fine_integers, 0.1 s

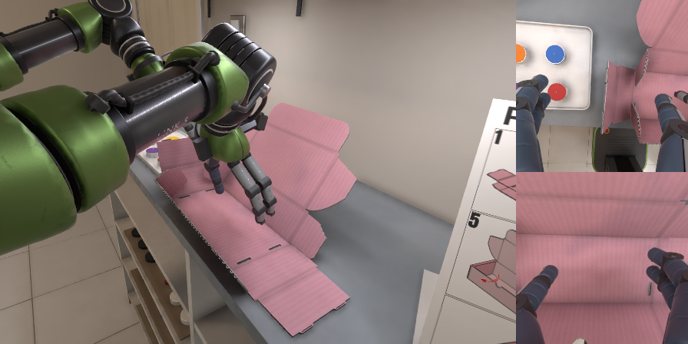R 529 33 56, 27 -4 -96, 9 -99 7, 106, tips 0 -62 146, 12 60 146, -12 61 147. L 520 260 125, 40 -5 -91, -2 -100 5, 126, tips 0 74 146, 12 -70 148, -12 -70 148. Base. Camera 277 -332 313, 56 71 -42, 80 -60 5
52908,3346,5570,30516,1582,4237,10554,0,-6197,14550,1152,6049,14646,-1151,6085,14677,52004,26018,12516,30247,-150,6335,12610,0,7362,14610,1151,-6989,14764,-1152,-6957,14775,0,0,0

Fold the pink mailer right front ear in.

52894,3336,5577,30517,1582,4239,10578,0,-6203,14544,1152,6087,14639,-1152,6060,14668,51997,26030,12512,30244,-149,6331,12610,0,7417,14617,1152,-7381,14646,-1151,-7416,14635,0,-10,-2
